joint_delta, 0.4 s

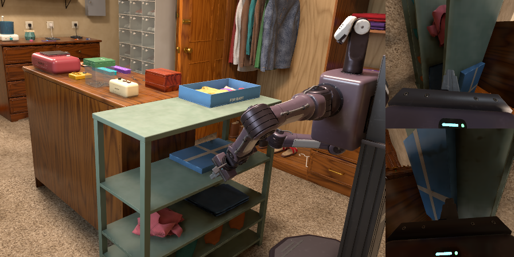R joints 14 5 -48 91 29 -60 -71, 558 21 637, 68 10 -73, -73 0 -68, 0. L joints 84 87 -130 123 -1 -29 2, 443 311 649, 66 -11 -74, 74 0 67, 0. Torso joints 548. Base. Camera -475 1421 1362, 65 -68 -33, -71 -70 5

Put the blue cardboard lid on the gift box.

R544453541416446520513500 B500500500
